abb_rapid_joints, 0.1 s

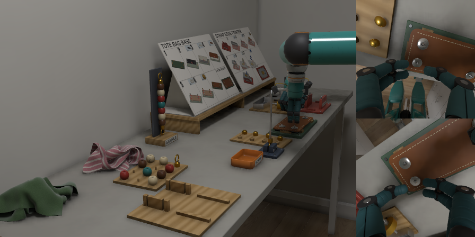R joints 71 59 -54 113 78 -94 12, 432 -189 46, -1 1 -100, 58 81 0, 27, tips 0 -24 130, 12 20 131, -12 20 131. L joints 102 30 -84 98 -92 79 0, 413 -35 49, 0 0 -100, 3 -100 0, 27, tips 0 24 130, 12 -20 130, -12 -20 131. Torso joints 455. Base. Camera 273 1489 484, 34 -90 -27, -94 -35 -3
T_ROB_R: MoveAbsJ [70.6,59.4,-54.4,113.3,78.4,-93.8,11.6], vmax, fine, tool0;
T_ROB_R: g_MoveTo 27.1;
T_ROB_R: Set_thumb [0.0,-23.7,130.3];
T_ROB_R: Set_index [11.5,20.4,130.9];
T_ROB_R: Set_middle [-11.5,20.4,131.0];
T_ROB_L: MoveAbsJ [101.9,30.1,-84.2,97.5,-91.6,78.8,0.3], vmax, fine, tool0;
T_ROB_L: g_MoveTo 26.8;
T_ROB_L: Set_thumb [0.0,23.6,129.6];
T_ROB_L: Set_index [11.5,-20.1,130.5];
T_ROB_L: Set_middle [-11.5,-20.5,130.6];
Set_torso [454.9];
Set_base [0.0,0.0,0.0];

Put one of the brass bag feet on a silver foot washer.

T_ROB_R: MoveAbsJ [72.9,60.3,-52.6,113.9,81.7,-96.3,12.1], vmax, fine, tool0;
T_ROB_R: g_MoveTo 29.6;
T_ROB_R: Set_thumb [0.0,-24.2,129.4];
T_ROB_R: Set_index [11.5,22.4,130.8];
T_ROB_R: Set_middle [-11.5,22.4,130.9];
T_ROB_L: MoveAbsJ [103.7,33.0,-82.4,99.4,-89.0,80.8,-0.5], vmax, fine, tool0;
T_ROB_L: g_MoveTo 29.0;
T_ROB_L: Set_thumb [0.0,23.6,129.7];
T_ROB_L: Set_index [11.5,-22.0,130.4];
T_ROB_L: Set_middle [-11.5,-22.9,130.5];
Set_base [0.1,0.2,0.0];
